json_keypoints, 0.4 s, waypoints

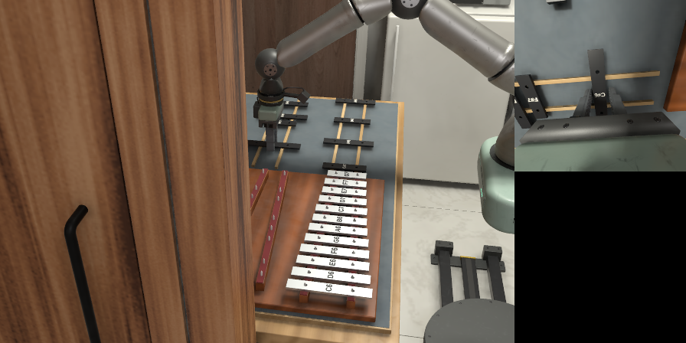R 675 23 889, 0 0 -100, -4 100 0, 32. Base. Camera 351 1443 1714, 21 -82 -53, -97 -23 -3
{"arm": {"points": [674.5, 23.2, 1009.2, 675.4, -2.7, 889.2, 673.6, 48.9, 889.1]}, "base": [0.0, 0.0, 0.000]}

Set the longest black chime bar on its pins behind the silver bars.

{"arm": {"points": [673.9, 23.1, 1009.3, 674.8, 0.2, 889.3, 673.7, 45.7, 889.2]}, "base": [0.0, 0.4, 0.000]}
